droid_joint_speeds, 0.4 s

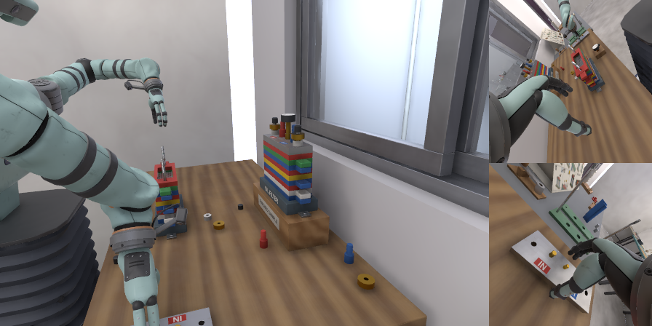R joints 99 83 -124 122 -147 95 -53, 390 -424 831, 0 0 -100, 1 -100 0, 71, tips 13 -3 104, 20 81 105, 5 81 105. L joints 91 101 -74 120 -69 66 122, 413 259 1041, 0 0 -100, -31 95 0, 71, tips 13 2 104, 20 -81 105, 5 -81 105. Torso joints 215. Base. Camera 450 -800 1180, 23 93 -28, 97 -25 -5

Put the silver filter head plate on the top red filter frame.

[-0.10, -0.07, 0.01, -0.06, -0.02, -0.06, 0.07, 0.12, 0.000, 0.000, 0.000, 0.000, 0.000, 0.000, 0.000, 0.000, 0.000, 0.00, 0.00, 0.00, 0.00, 0.00, 0.00, 0.00, 0.12, 0.000, 0.000, 0.000, 0.000, 0.000, 0.000, 0.000, 0.000, 0.000, 0.000, 0.000, 0.000, 0.000]
